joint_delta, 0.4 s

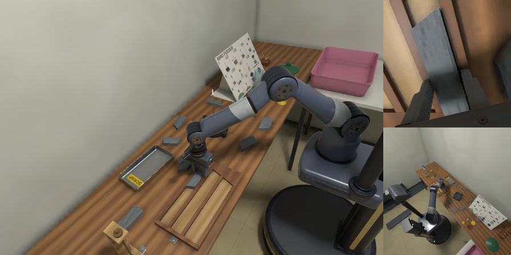R joints -40 60 54 1 66 -51, 513 386 35, -1 1 -100, 100 1 -1, 41. Torso joints 464. Base. Camera 97 928 866, 48 -60 -64, -82 -56 -10

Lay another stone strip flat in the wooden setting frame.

R512453544503502491529 B500500500
